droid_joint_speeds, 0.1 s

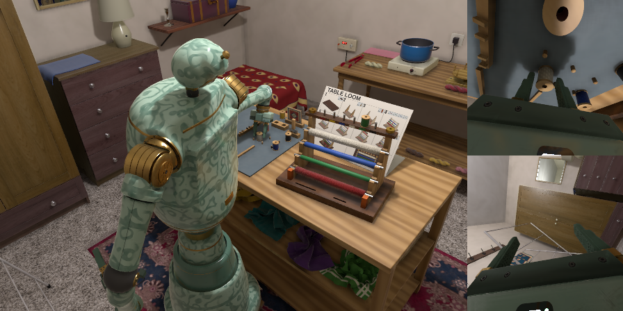R joints 1 38 -108 54 -83 109 -144, -229 -271 786, -80 45 40, -14 51 -85, 110. L joints -34 33 72 71 107 -137 -107, -7 639 819, -1 -34 -94, 100 -2 0, 42. Torso joints 348. Base. Camera 627 -808 1767, -40 73 -56, 90 44 -7

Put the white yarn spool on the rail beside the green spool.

[0.00, 0.00, 0.00, 0.00, 0.00, 0.00, 0.00, 0.00, 0.00, 0.00, 0.00, 0.00, 0.00, 0.00, 0.00, 0.98, 0.000, 0.000, 0.000, 0.00]
